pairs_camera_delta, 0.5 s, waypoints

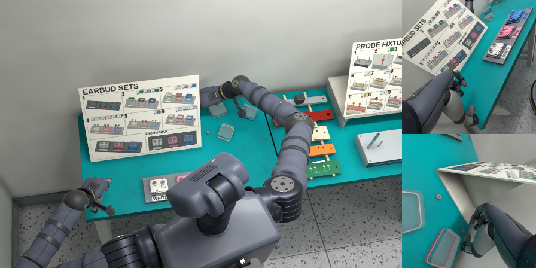R 11 -112 1962, -21 12 97, -93 26 -24, 13, tips 17 27 106, 17 67 108, 6 44 74, -10 40 66, -21 39 60. L -337 222 1683, -7 51 86, -33 80 -50, 32, tips 16 -14 108, 16 -79 109, 6 -43 74, -10 -40 66, -21 -39 60. Base. Camera 1659, 7 -51 -86

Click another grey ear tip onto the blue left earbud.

R: position x=-16 y=-13 z=+15 rotation rx=+2.5 ry=-3.2 rz=-4.0 grip=-1 thumb thumb_x=+0 thumb_y=+0 thumb_z=+0 index index_x=+0 index_y=+0 index_z=+0 middle middle_x=+0 middle_y=+0 middle_z=+0 ring ring_x=+0 ring_y=+0 ring_z=+0 little little_x=+1 little_y=+0 little_z=-1 | L: position x=+0 y=+0 z=+0 grip=-1 thumb thumb_x=+0 thumb_y=+0 thumb_z=+0 index index_x=+0 index_y=+0 index_z=+0 middle middle_x=+0 middle_y=+0 middle_z=+0 ring ring_x=+0 ring_y=+0 ring_z=+0 little little_x=+0 little_y=+0 little_z=+0
